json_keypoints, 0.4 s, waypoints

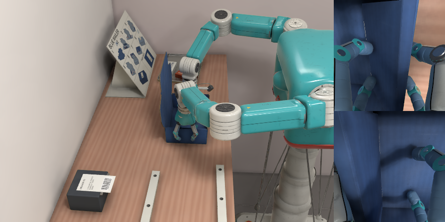R 475 -132 906, 0 -3 -100, 73 69 -2, 81, tips 0 -47 123, 47 0 123, 0 48 123, -47 0 124. L 481 77 929, 0 -11 -99, -69 72 -8, 61, tips 0 37 123, 37 0 123, 0 -37 123, -37 0 123. Base. Camera 411 1330 1928, 9 -81 -58, -100 -8 -4
{"right": {"points": [475.1, -128.1, 1026.3, 438.6, -166.8, 907.4, 512.2, -96.9, 905.4], "thumb": [0.0, -46.7, 122.7], "index": [46.5, 0.0, 123.2], "middle": [0.0, 48.2, 123.4], "ring": [-47.4, 0.0, 123.6]}, "left": {"points": [480.5, 89.3, 1048.1, 453.1, 105.9, 925.6, 508.6, 47.4, 932.0], "thumb": [0.0, 37.0, 123.0], "index": [37.0, 0.0, 122.6], "middle": [0.0, -37.3, 123.3], "ring": [-37.1, 0.0, 123.3]}, "base": [0.0, 0.0, 0.000]}

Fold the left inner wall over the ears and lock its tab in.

{"right": {"points": [474.6, -126.5, 1017.6, 438.3, -167.6, 899.5, 511.5, -98.4, 896.0], "index": [48.5, 0.0, 124.2], "middle": [0.0, 47.2, 123.4], "ring": [-46.9, 0.0, 123.8]}, "left": {"points": [481.3, 86.7, 1035.6, 453.9, 106.4, 913.6, 508.9, 48.3, 918.2], "thumb": [0.0, 36.9, 123.0], "index": [35.3, 0.0, 122.8], "middle": [0.0, -36.6, 123.3], "ring": [-36.9, 0.0, 123.2]}}
